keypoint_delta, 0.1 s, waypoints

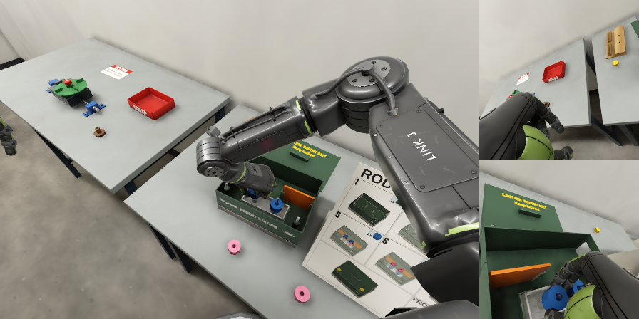R 44 545 354, 0 100 2, 96 -1 27, 25, tips 15 25 124, 24 66 125, 6 65 125, -10 43 56, -22 42 51. L -404 294 259, -1 100 0, -15 0 -99, 11, tips 15 -29 124, 15 -65 126, 6 -44 74, -10 -40 66, -21 -39 59. Base. Camera 628, 0 76 65, 100 0 0

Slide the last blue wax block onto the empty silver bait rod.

R500511501513499503486499496t502514496i498491498m500496498r500499501l501499501 L500500500500500505498500496t500500500i500500500m500500500r500500500l501500499 B500500500
